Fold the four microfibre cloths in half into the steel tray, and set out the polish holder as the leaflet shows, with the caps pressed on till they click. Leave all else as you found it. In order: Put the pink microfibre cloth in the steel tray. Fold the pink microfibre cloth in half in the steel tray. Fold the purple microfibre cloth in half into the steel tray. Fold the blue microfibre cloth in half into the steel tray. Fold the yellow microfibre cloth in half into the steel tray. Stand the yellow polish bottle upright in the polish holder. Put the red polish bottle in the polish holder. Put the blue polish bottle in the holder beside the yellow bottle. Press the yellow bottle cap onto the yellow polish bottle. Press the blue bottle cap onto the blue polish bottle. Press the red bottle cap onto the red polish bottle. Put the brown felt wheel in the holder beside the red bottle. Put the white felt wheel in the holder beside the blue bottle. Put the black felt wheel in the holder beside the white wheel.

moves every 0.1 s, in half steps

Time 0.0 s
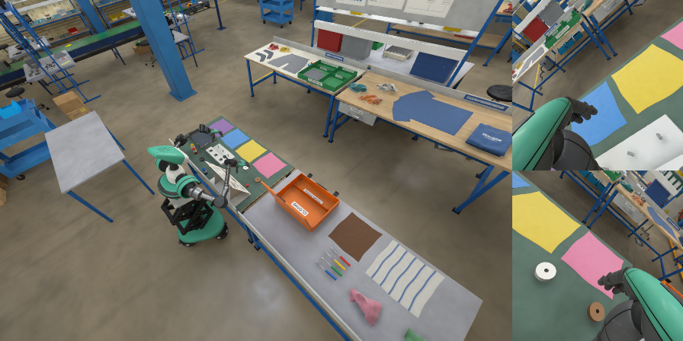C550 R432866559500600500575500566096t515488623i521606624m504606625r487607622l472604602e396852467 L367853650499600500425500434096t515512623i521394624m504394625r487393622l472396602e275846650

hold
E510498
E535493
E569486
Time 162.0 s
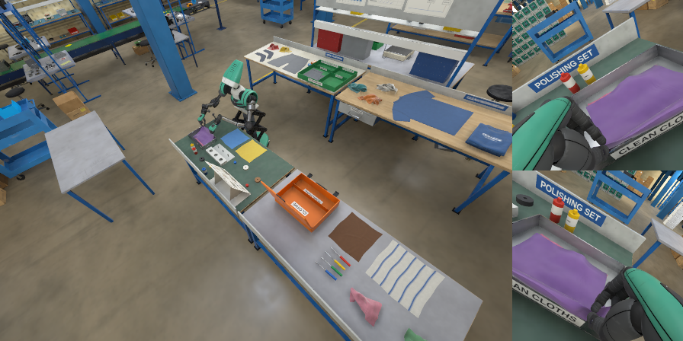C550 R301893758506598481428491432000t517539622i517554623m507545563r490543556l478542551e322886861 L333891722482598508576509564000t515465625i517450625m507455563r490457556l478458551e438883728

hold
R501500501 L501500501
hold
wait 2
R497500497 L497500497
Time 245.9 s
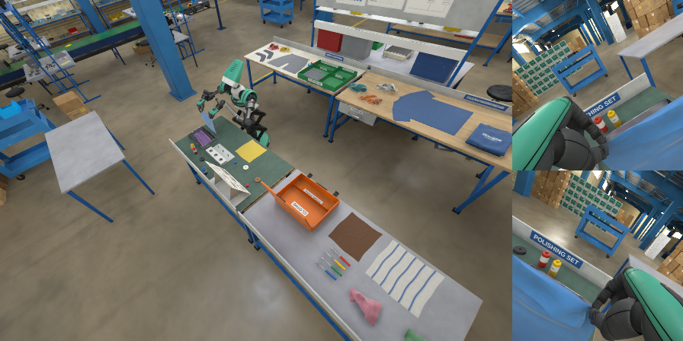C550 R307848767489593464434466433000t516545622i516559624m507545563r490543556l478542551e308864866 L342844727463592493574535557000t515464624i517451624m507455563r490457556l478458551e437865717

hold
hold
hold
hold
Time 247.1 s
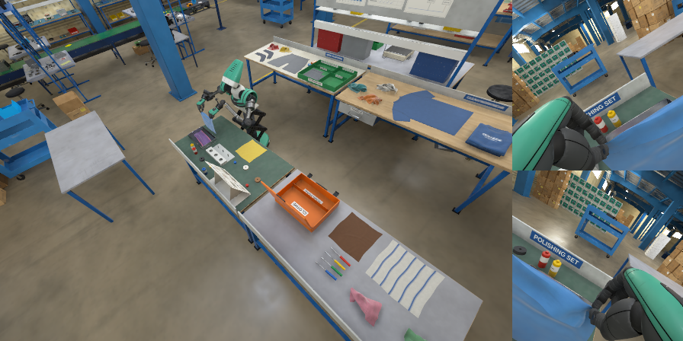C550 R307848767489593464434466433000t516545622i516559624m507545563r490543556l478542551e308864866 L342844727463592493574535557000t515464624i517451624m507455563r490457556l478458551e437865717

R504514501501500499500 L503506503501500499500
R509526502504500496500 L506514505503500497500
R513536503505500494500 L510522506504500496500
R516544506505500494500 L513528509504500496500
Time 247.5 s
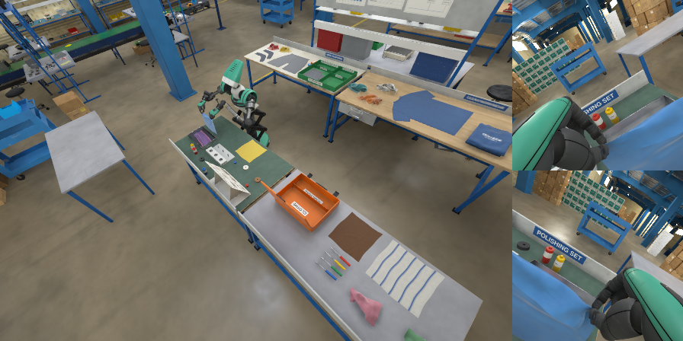C550 R309854767491594466433469432000t516545622i516559624m507545563r490543556l478542551e309866867 L343847728465593494575532558000t515464624i517451624m507455563r490457556l478458551e438866718

R516544509505500494500 L515528510504500496500
R516542512508500494500 L516528515505500494500
R518540513508498494500 L516530515505500494500
R519538514507498493500 L518532516507500493500
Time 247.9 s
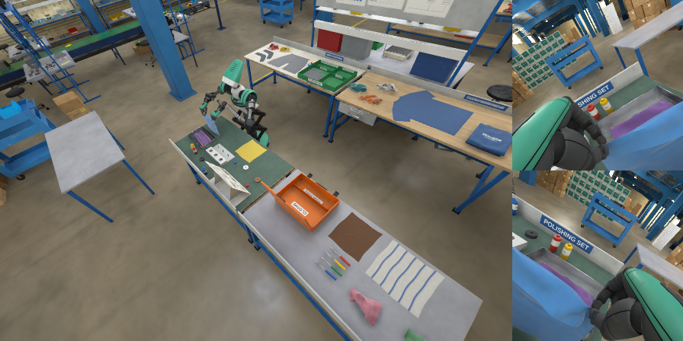C550 R312863769495596471432475431000t516545622i516559624m507545563r490543556l478542551e311869870 L347854731468595497576527559000t515464624i517451624m507455563r490457556l478458551e442869718

R521536516508500491500 L519534517508500491500
R522534520509500492500e502502515 L522534520508500491500
R524534521509500492500 L524534521506500490500e520506502
R524534521508500491500 L525536523506500490500
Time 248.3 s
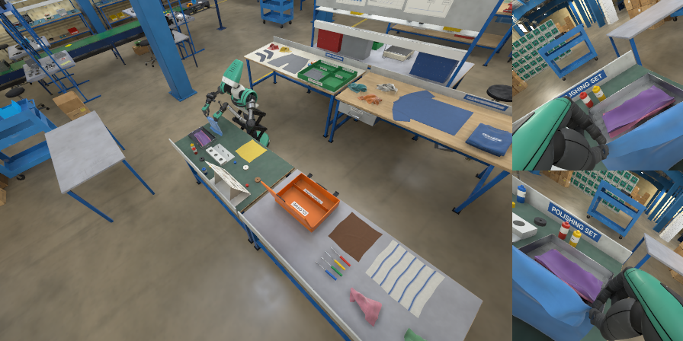C550 R317871774501597477431484429000t516545622i516559624m507545563r490543556l478542551e312870874 L352861735474597503578519560000t515463624i517451624m507455563r490457556l478458551e445871719

R525532523508500491500 L525536523506500490500
R525532523511500491500 L525536523509500490500
R524532521511500491500 L524534521509500490500
R524534521511500491500 L524534521508500488500
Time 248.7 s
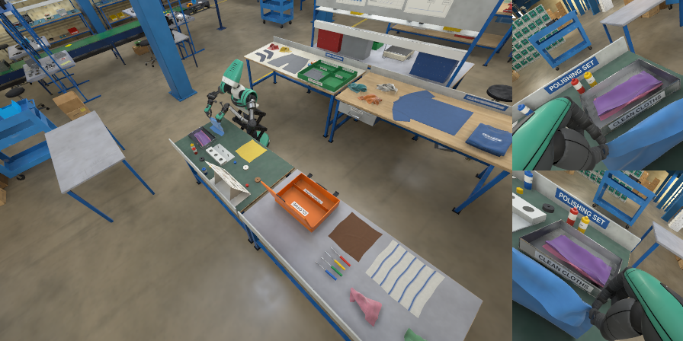C550 R323878779508598483430493429000t516545622i516559624m507545563r490543556l478542551e314872877 L357869740481598508579510561000t515463624i517451624m507455563r490457556l478458551e449873721

R524534521509500490500 L524536521508500488500i503516492
R522532520509500490500 L524534521508500488500
R522530520511500491500 L524534521509500487500
R522530520511500491500 L524534521511500488500
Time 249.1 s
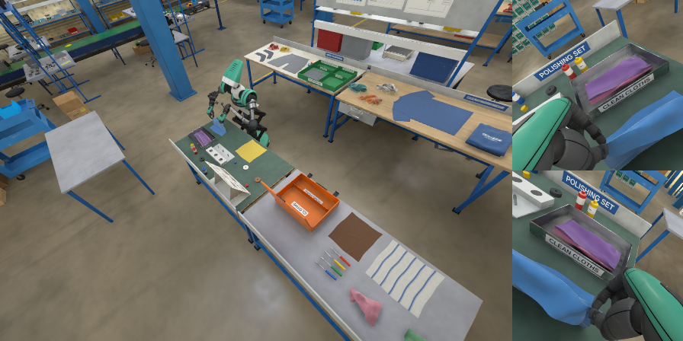C550 R328885783515598490430504429000t516545622i516559624m507545563r490543556l478542551e315873880 L363877745490598514579499561000t515463624i517451624m507455563r490457556l478458551e452875722

R524532518509500490500 L524536521511500488500
R524532518509500490500 L524534521509500487500
R522532520511500491500 L523534523509500487500
R522530520511500491500 L523534523511500488500
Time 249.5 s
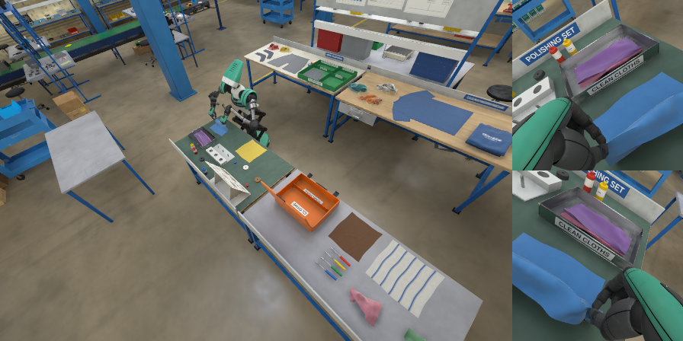C550 R333892788522598498431514429000t516545622i516559624m507545563r490543556l478542551e317875882 L368884750499598522578487561000t515463624i517450624m507455563r490457556l478458551e455878724

R522530520509500490500 L524534521509500490500
R522528520508500491500 L524532518508500488500
R521526519509500492500 L522530517508500488500
R515520513508500494500 L516522515505500491500
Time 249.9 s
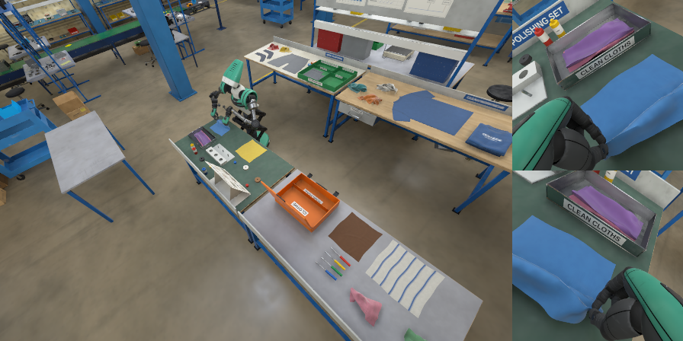C550 R338899792528596504432523431000t516545622i516559624m507545563r490543556l478542551e319876885 L373891754507596528577477560000t515463624i517450624m507455563r490457556l478458551e459879726

R509514508 L509514511504500496500
R504506504501500499500 L504506504503502497500
L501502501
L500500500500500500500
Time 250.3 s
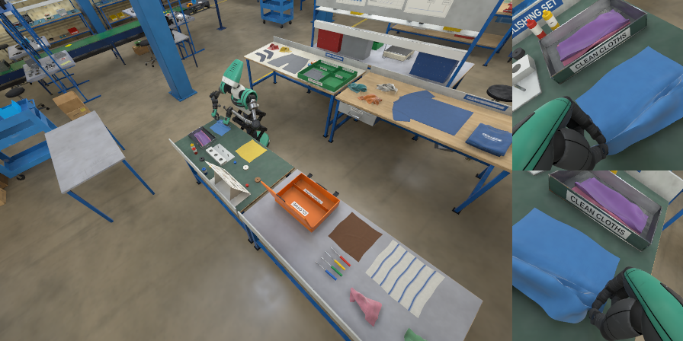C550 R340900794530595506432526431000t516545622i516559624m507545563r490543556l478542551e319876886 L375893756510595530577474559000t515463624i517450624m507455563r490457556l478458551e460880726

hold
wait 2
Lt502481493i503516493
Rt500504498i501492497m499500502r500500502l500500501 Lt502488496i502509496m500500502r500501502l500501501
Rt500491501i500501500m499500504r500498506l501498505 Lt500501499i499494500m499501507r500501504l501502506
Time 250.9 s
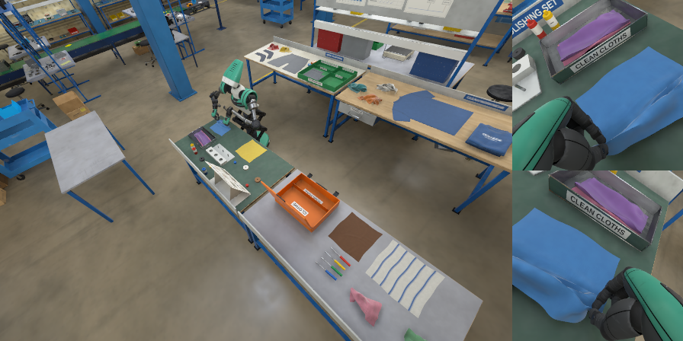C550 R340900793530595506432526431000t516545622i516559624m507545564r490542556l478542551e319876886 L375893756510595530576474559000t515463624i517450625m507455563r490457556l478459551e460880726

Rt499482503i499508502m499499509 Lt500510501i498484501r500503507l501502505
Rt499481503i499509502m500499508r500499507l501498506 Lt500512501i497482501m500502508r500502507
Rl500499504 Lt500511501i498486501m500500505r500501505l500500502
Rt500495500r500499503 Lt500505500i499495500m500500503r500500502l500500502
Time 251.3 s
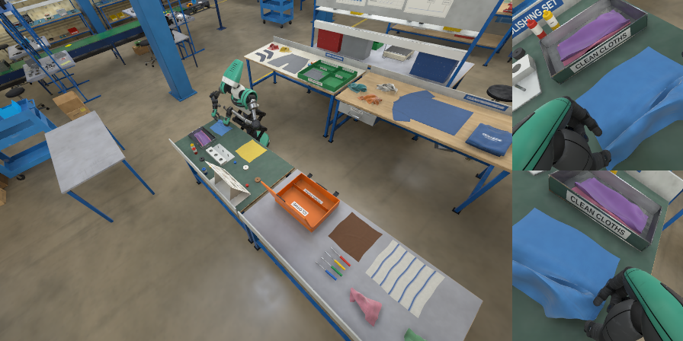C550 R340900793530595506432526431014t515527624i515568626m506543572r490541564l479539558e319876886 L375893756510595530576474559014t515473625i515432626m506457572r490460564l479461556e460880726

Rt500499500m500500502r500500502 Lt500501500m500499502r500500502
Li500501500l500500502
hold
R500498500t500498500i500502500 L500498500t500502500i500498500
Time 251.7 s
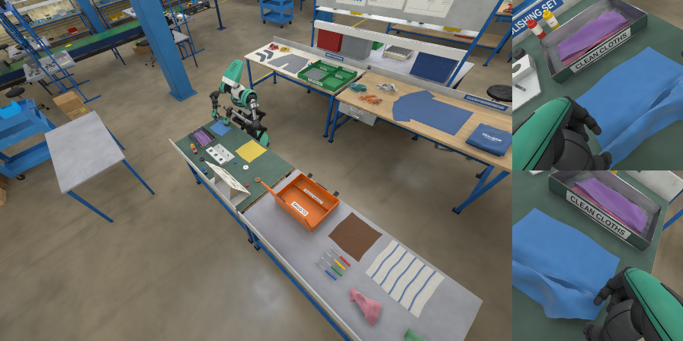C550 R340900793530595506432526431015t515526624i515568626m506543574r490540566l478539559e319876886 L375893756510595530576474559016t515474625i515432626m506456574r490460566l478461559e460880726

R500490500t500495500i500505500 L500492500t500505500i500495500l501500501
R500478500499500501500 L500484500499500501500
R499462499497500503500 L499472499496500504500e492480482
R497450497496500504500 L497464497496500504500e491468474
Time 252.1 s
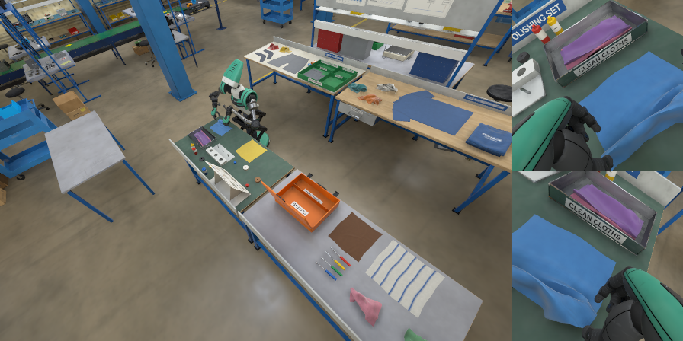C550 R339895793529596505432524431022t515521624i515573626m506543574r490540566l478539559e318876884 L374889755508596528577476559023t515479625i515427626m506456574r490460566l479461559e459878725

R495456493495500503500 L494470495496500504500e490476481
R491472489493500505500 L490480491495498506500e497488489
R485490484493500507500 L485494487495498509500e503496497
R477500477492500509500 L478504480494498510500
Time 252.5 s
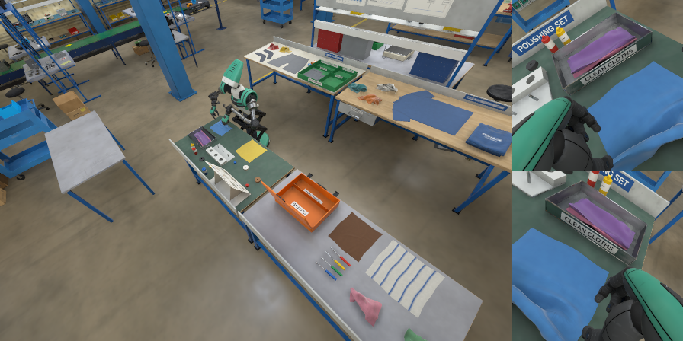C550 R337890790524597500431517430022t515521624i515573626m506543574r490540566l478539559e317875881 L372886753502597524577483561023t515479625i515427626m506456574r490460566l479461559e458875722

R468506466491500510500 L471514472491498510500
R462508461489502509500 L465518467491500510500
R461512460489502509500 L461520465494500510500
R462516461489502509500 L461522465494498510500
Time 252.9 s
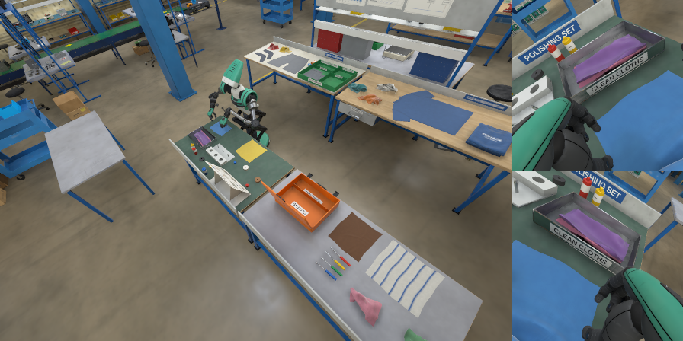C550 R328892782517598493430507429022t515521624i515573626m506543574r490540566l478539559e317876879 L363890746495598519578492562023t515479625i515427626m506456574r490460566l479461559e458875723

R470518465492502509500 L467524471492498509500
R476520470493502507500 L473528476493498507500e502516513
R477526474495502506500 L477532477495498506500e504520514
R479536479495502503500 L480538480496498504500
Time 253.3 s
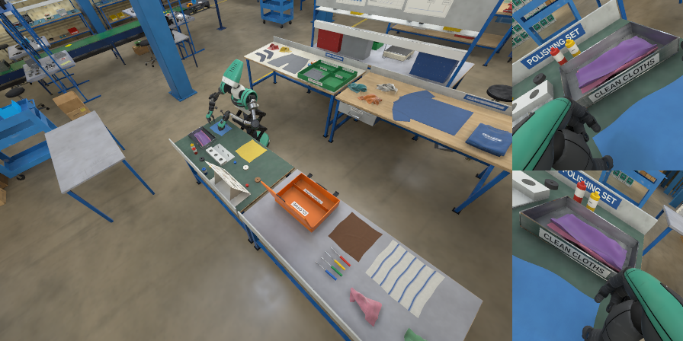C550 R322897775513599489428501430022t515521624i515573626m506543574r490540566l478539559e318878877 L357896740490598515577498563023t515479625i515427626m506456574r490460566l479461559e458878725

R485542481 L482542484497498503500
R488542484497502503500e506506502 L485542487497498503500
R491534489 L490532491
R494522495 L496522496
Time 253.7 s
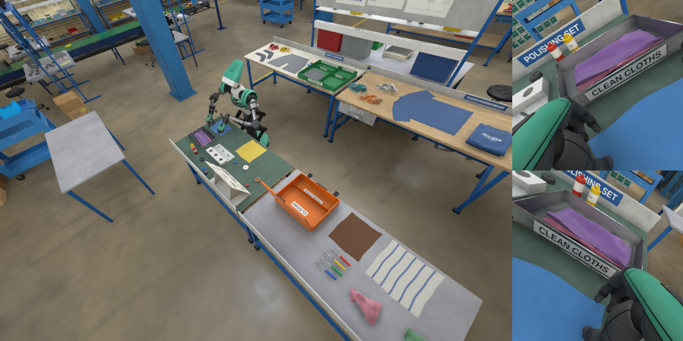C550 R320905772511599487428499431022t515521624i515573626m506543574r490540566l478539559e319879878 L354904737489598514577500564023t515479625i515427626m506456574r490460566l479461559e459880727

R499510499 L499512499
hold
hold
R500500500
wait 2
R500502500 L500502500
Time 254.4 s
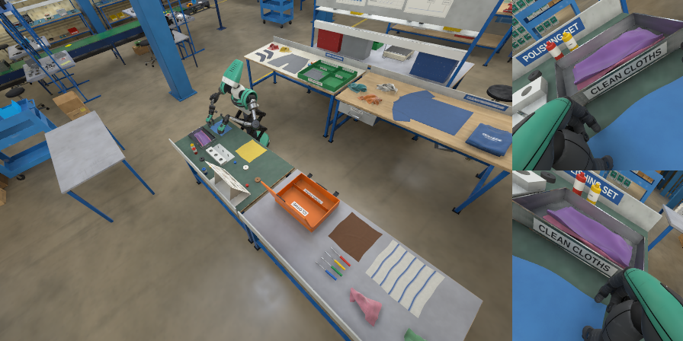C550 R320906772511598487428499431022t515521624i515573626m506543574r490540566l478539559e319880878 L354905737489598513577500564023t515479625i515427626m506456574r490460566l479461559e460881727

R501510501 L501510501
R503516500 L501516501
R503516500 L500516503
R503514500 L499512501
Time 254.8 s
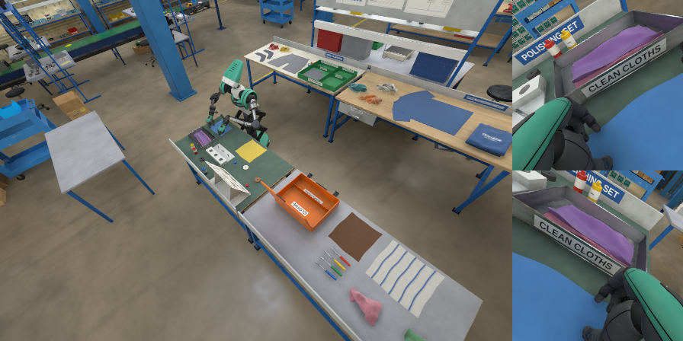C550 R320909772511598486428498431022t514521624i515573626m506543574r490540566l478539559e320880878 L354908738488598513577500564023t514479624i515427626m506456574r490460566l479461559e460881728

L499512501
L500510500500500500500t501500500
R500510500 L500508500
R500508500i500499499
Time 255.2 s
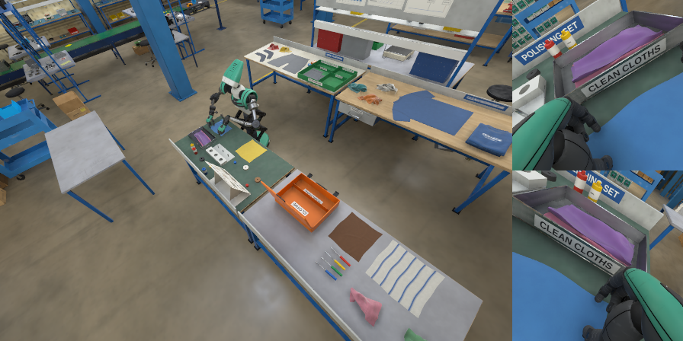C550 R320909772511598487428499431022t515521624i515574626m506543574r490540566l478539559e320880878 L354908738488598513577500564023t514479624i515427626m506456574r490460566l479461559e460881728

Rt501499500i500498499
Lt501500500i500501500
Rt501498500 Lt502500500
Rt501498501i500500501
Rt501503500i500497500r500500499
Rt501509499i501491499m500500497r500500497l501500498
Rt501513498i501487498
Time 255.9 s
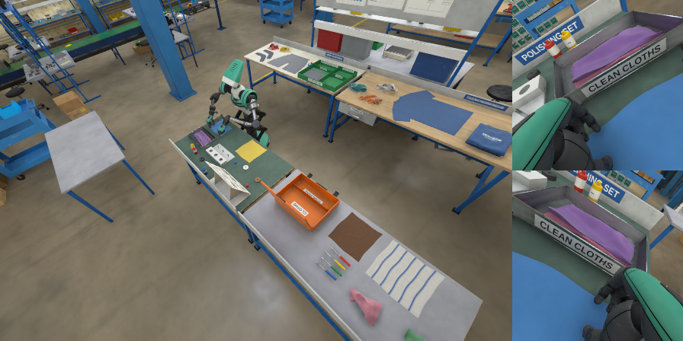C550 R320909772511598487428499431018t515522624i516567625m506543572r490540564l479539558e320880878 L354908738488598513577501564023t514479624i515427626m506456574r490460566l479461559e460881728

Rt501510499i501493499m500500497r500500497l501501497 L500506500501500499500
R499506499501500499500t501508499m500500497r500500497
Rt501496501i499511502m500500502r500500502l500500502 Lt502501501i500501499
R499500499t501494501m500500502r500500502l500499504 L499500499
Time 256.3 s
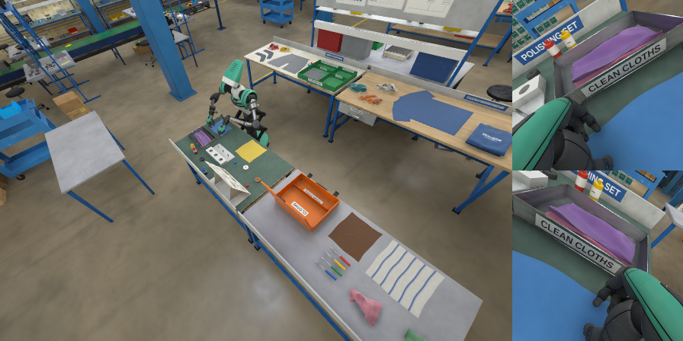C550 R320909772512598488428500431016t515524624i516567625m506543571r490540564l479539557e320880878 L354908737489598513577500564023t515479624i515427625m506456574r490460566l479461559e460881728

Rl500499503
Rt500495500i499507500m500500502r500500502
Li500500501
Ri499506500
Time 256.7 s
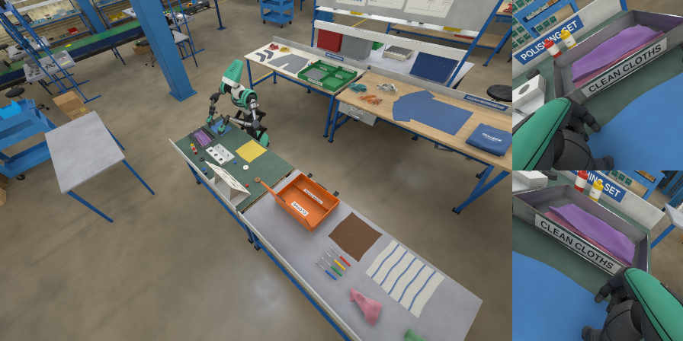C550 R320909772512598487428500431023t515520624i515573625m506543574r490540566l479539559e320880878 L354908737489598514577500564024t516480625i515427625m506456574r490460566l479461559e460881727

R500502500 L500502500
R500504500 L500504500
R500506500 Lt501499500
R500508500501500499500 L499506501
Ri500502501 L499508501
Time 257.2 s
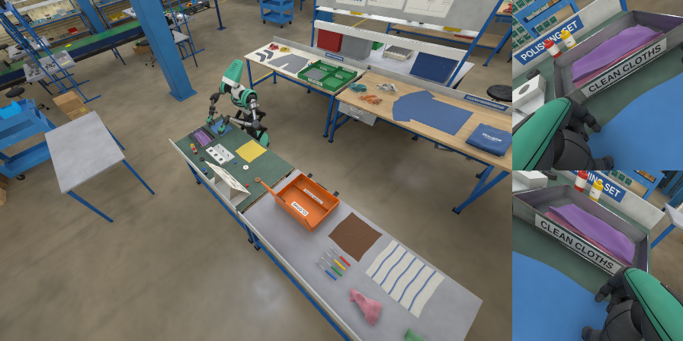C550 R320909772512598487428500431023t515520624i515574625m506543574r490540566l479539559e320880878 L354908737489598514577500564023t515480625i515427626m506456574r490460566l479461559e460881728

Ri500501501 L500508500501500499500t501499499i500500499
Rt500498501
L499506499
hold
Rt500499500 Lt500494500i500505500m500500499r500500499
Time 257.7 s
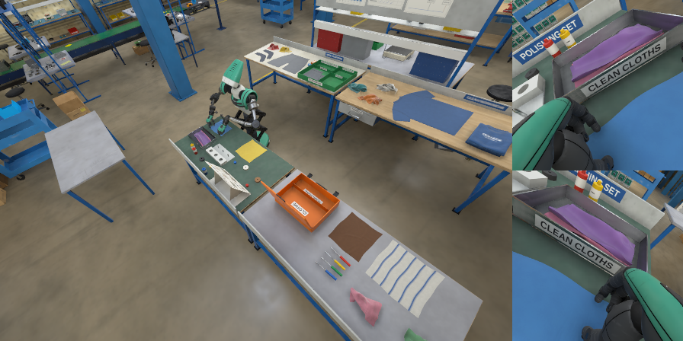C550 R320908772512598487428500431023t515520625i515574626m506543574r490540566l479539559e320880878 L354908737489598514577499564024t515480624i515427625m506456574r490460566l479461559e460881727

L499506501t500486498i501512498m500500497r500500497l500500497
Lt501479496i502519496
Ri500501500 Lt502481496i502515497m500500497r500500497
Rt499499500 Lt501490498i501505499m500500497r500500497l501500498
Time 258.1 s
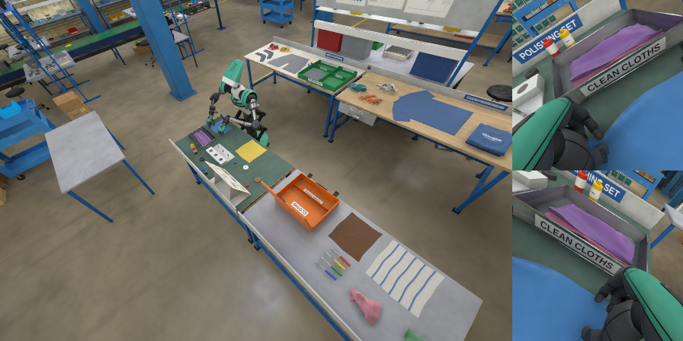C550 R320909772512598487428500431023t515520625i515573626m506543574r490540566l479539559e320880878 L354908738489598514577499564000t516462621i517443622m507456571r490460563l479461557e460882728

Lt500501501i500498501m500500497r500500497l501499498
Lt499505502i499495502m500500497r500500497l501499498
Lt499506502i499495502m500500497r500499497l500500498
Ri499501500 Lr500499499l499500499
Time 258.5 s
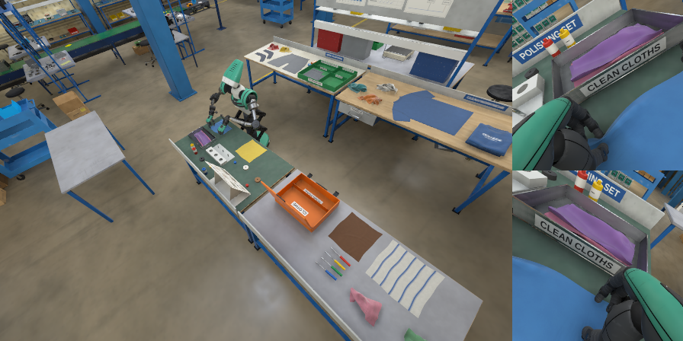C550 R320909772512598487428500431023t515520624i515573625m506543574r490540566l479539559e320880878 L354908738489598514577499564000t516463622i516439624m507456567r490460559l479460554e460882728

Li499498501m499500500
Lt499506502i499497501m500500502r499499502l500500501
Lm500500503l501500502
Ri501500500 L501506499m500500503r500500503l501501503
Rt500505500i500495500 Lt499501501i500502500m500500503
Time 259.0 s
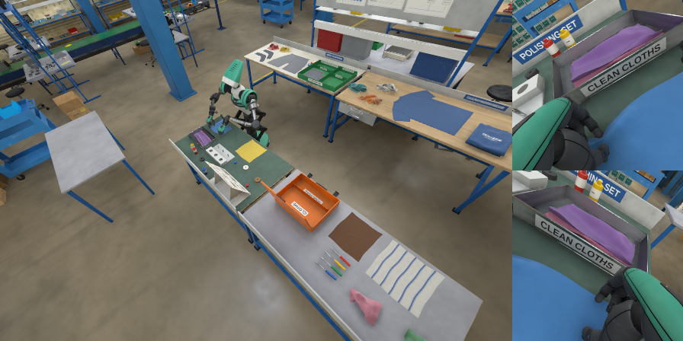C550 R320909772512598487428500431023t515520624i515574625m506543574r490540566l479539559e320880878 L354908738489598514577499564002t516464623i516438624m506456570r490459562l479460556e460882728

L500506500t500494499i501509498m499500500r500501500l501500500
R500506500t500505500i500495500 Lt500487496i502516495m500500497r500500497l500499498
Rt500505500i500499500 Lt501486495i503515495
R501508501t500505500 Lt501486495i502510496m500500497r500500497l500500498
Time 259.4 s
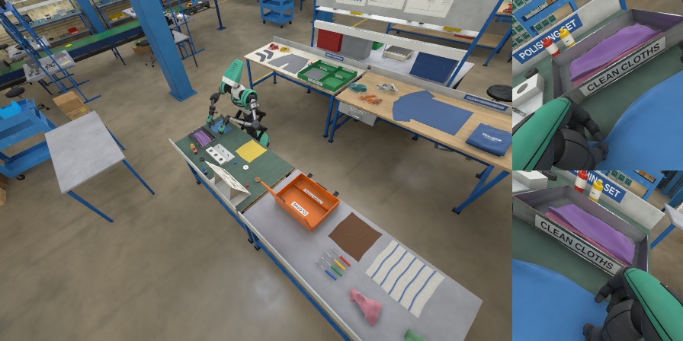C550 R320908772512598487428500431019t515525625i515573626m506543574r490540566l479539559e320880878 L354908738489598514577499564000t516462622i518447622m506456567r490459560l479460555e460882728

Rt500505500 Lm500500497r500499497l500499498
R500508500t500506500 Li501510496m500500497l500499498
Rt500506500 Lt501486495r500499498l500499498
Rt500502499 Lm500499498r500499498l500499498
Rt501510497i502489498m500500499r500500499 Li502511496
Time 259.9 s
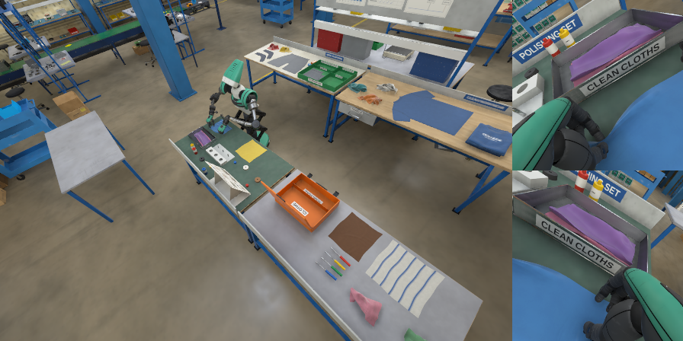C550 R321908772512598487428500431017t515527625i515575626m506543574r490540566l479539559e320880878 L354908738489598514577499564000t516461622i517447623m506456564r490458557l478459552e460882728

Rt501518495i502482496m500500497r500500497l500500498
Rt502521493i503477494l501500497 Lt501485495
Rt501514495m500500497r500500497 Li501511495r499499500
Rt501508497m500500497r500500497l501501497 Li501512495
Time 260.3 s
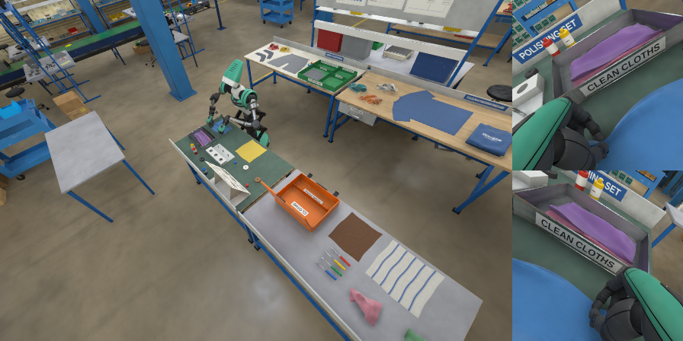C550 R321909772512598488428500431000t517545620i517556622m507543571r490540563l479539557e320881878 L354908738490598514577499564000t516462623i518447623m506455563r490457556l478458551e460882728

Rt498490505i498507504m500501504r500500503l500500503 L499500499t501484494
Rt498491505
Rt499495503i499505503
Rt499499502i499502502
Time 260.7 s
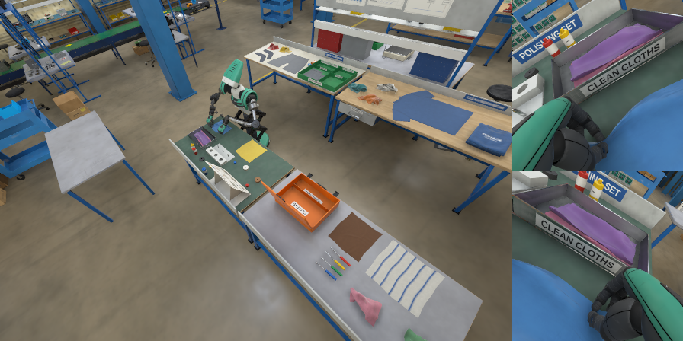C550 R320909772512598488428500431000t516541623i516557624m507544574r490540566l479539560e320881878 L354908738490598514577499564000t516461623i517447623m506455563r490457556l478458551e460882728

Rt499500501i499500501
Rt499501501i500500501 Lt500489496i501508497m500500499r500500499
R499500501t499502501i500498501 Lt500495499i500502500
R500496503t499494501i499504501 Lt500494498i500503499
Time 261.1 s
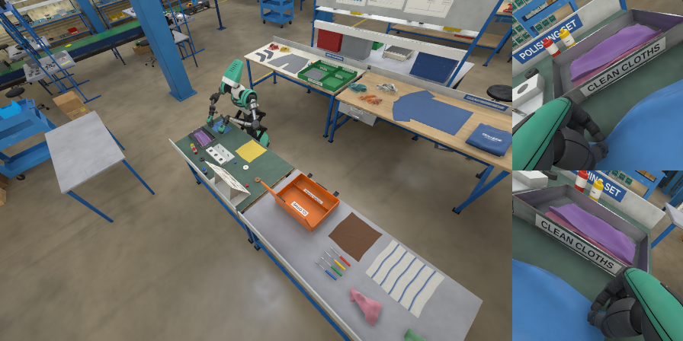C550 R320909772512598488428500431000t516542624i516556625m507544575r490540566l479539560e320880878 L354908738489598514577499564000t516461623i517447624m506455562r490457556l478458551e460882728

R502492504t499482500i498511501 Lt500491497i501506498
R506488505t500474498i499518499 L500502500t501489497i502509497
R510490509499500501500t500482499i499514499 Lt501487495i502510496
R512496511t500492500i500507500 Lt501485494i502512495
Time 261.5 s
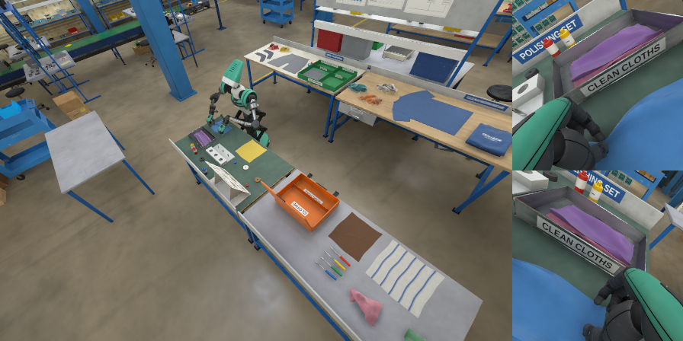C550 R322907773512598487428500431022t515521624i515571625m507544575r490540566l479539560e320880879 L354908738489598514577499564000t516461623i517447624m506455562r490457556l478458551e460882728

R510500509t500500501 Lt501483493i502514494
R507500507
hold
hold
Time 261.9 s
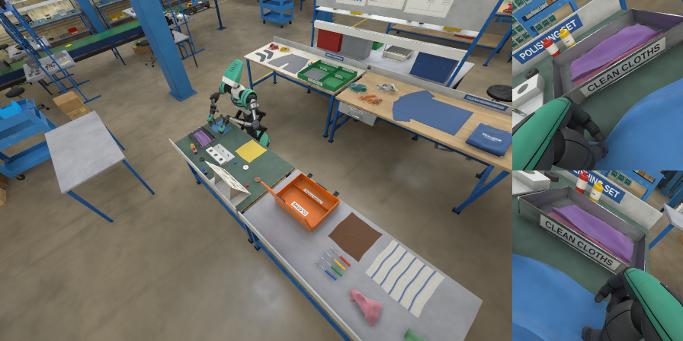C550 R323907775512598487428500431023t515520625i515573626m507544575r490540566l479539560e320880880 L354908738489598514577499564000t516461623i517447624m506455562r490457556l478458551e460882728

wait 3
R500502500
R497508497
R495514493
R495516493
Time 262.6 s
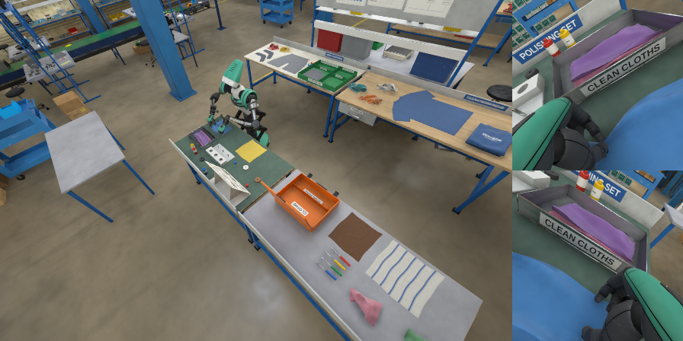C550 R323908774512598487428500431023t515520625i515573626m507544575r490540566l479539560e321880880 L354908738489598514577499564000t516461623i517447624m506455562r490457556l478458551e460882728

R498516496
R501516499i500501500
R500514500 Lt501489496i502508497
R500510500t500502500 Lt500494498i501504499
